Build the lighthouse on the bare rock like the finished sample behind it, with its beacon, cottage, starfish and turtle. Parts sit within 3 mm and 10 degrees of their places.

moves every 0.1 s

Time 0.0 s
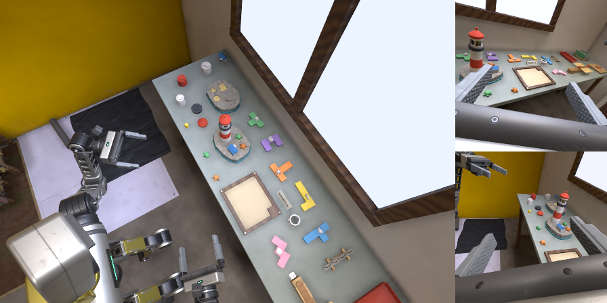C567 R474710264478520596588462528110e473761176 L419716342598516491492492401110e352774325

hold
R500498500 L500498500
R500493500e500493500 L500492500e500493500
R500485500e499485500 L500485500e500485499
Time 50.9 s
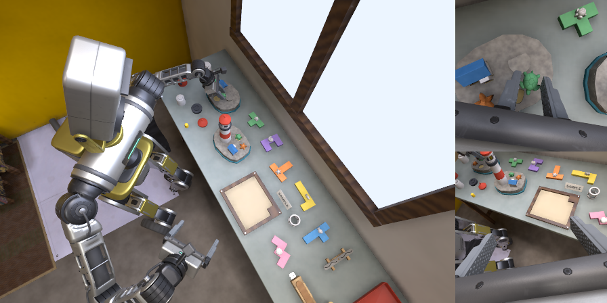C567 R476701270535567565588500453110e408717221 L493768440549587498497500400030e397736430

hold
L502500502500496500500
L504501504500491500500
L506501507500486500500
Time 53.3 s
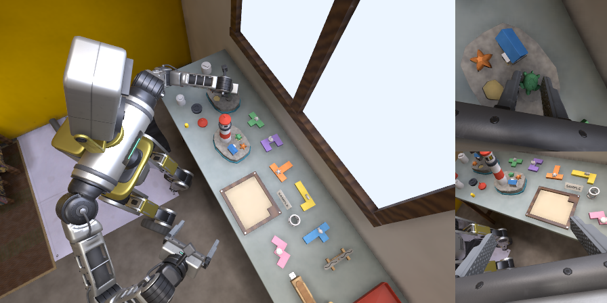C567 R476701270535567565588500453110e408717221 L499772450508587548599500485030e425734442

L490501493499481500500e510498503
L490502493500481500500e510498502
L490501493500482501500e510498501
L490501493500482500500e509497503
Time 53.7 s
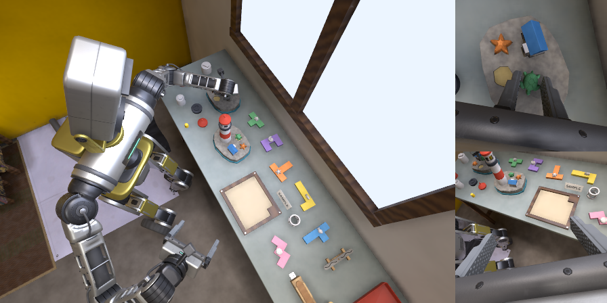C567 R476701270535567565588500453110e408716221 L494772447494587548599500512030e430733443

L490502493500481500500e510489511
L490502493500481500500e513479518
L490501493499481500500e513476518
L490501492499481500500e511480513
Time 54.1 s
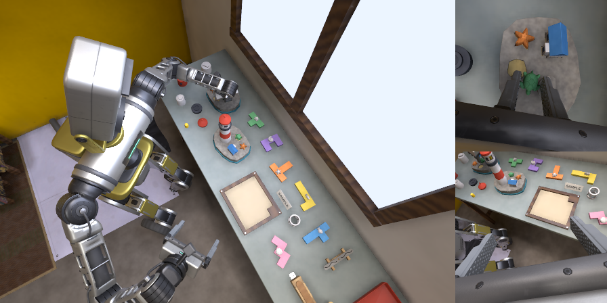C567 R476701270535567565588500453110e409717221 L490773444481587545592500539030e434726448

L490501492500482500500e510485509
L493501494500487500500e507490506
L496501497500492500500e504495503
L498500499500496500500e502498501
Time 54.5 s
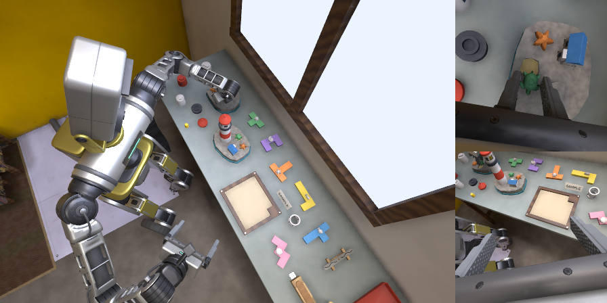C567 R476701270535567565588500453110e409717221 L487773441473587540583500556030e437721451

Le501499500
hold
hold
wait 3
L499500500
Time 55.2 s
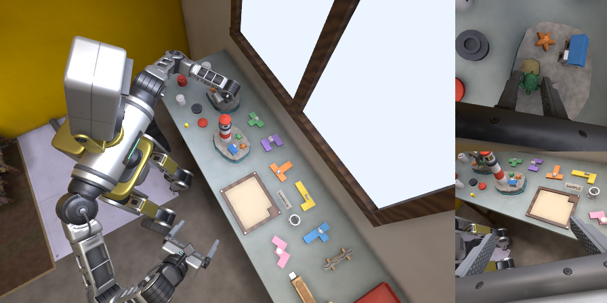C567 R476701270535567565588500453110e408717221 L487773441472587540582500557030e437721451

hold
hold
hold
L495502509e494491506
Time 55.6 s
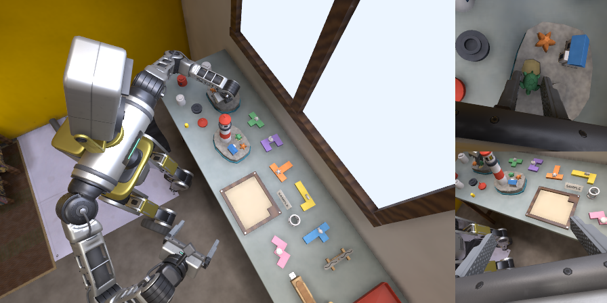C567 R476701270535567565588500453110e408717221 L486773441472587540582500557030e437721451

L490505516e489484511
L491510513e492486509
L496512505e499492504
L499510501500499500500e503494503
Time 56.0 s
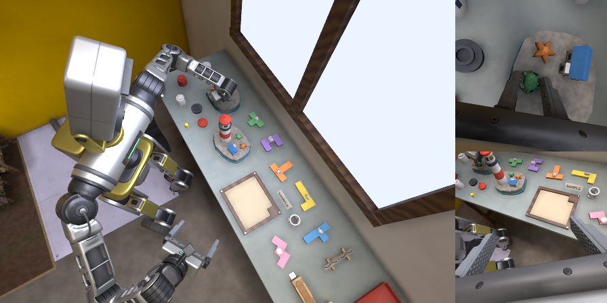C567 R476701270535567565588500453110e408717221 L483777446472587540582500558030e435716455

L499507500e503494503
L500505500
L500504500
hold
